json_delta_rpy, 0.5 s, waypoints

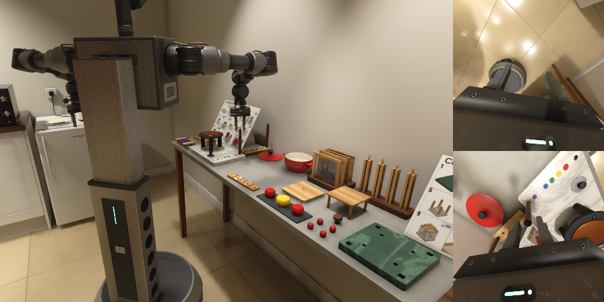R 499 -378 184, 1 -1 -100, -28 96 -1, 32. L 341 560 192, 0 0 -100, 96 -28 0, 68. Base. Camera -1002 -681 587, 91 23 -33, 25 -97 0

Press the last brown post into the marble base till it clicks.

{"right": {"position": {"x": 16.5, "y": -22.4, "z": 42.1}, "rotation": {"roll": -1.2, "pitch": 4.5, "yaw": -26.3}}, "left": {"position": {"x": 0.2, "y": -0.1, "z": -0.1}}}
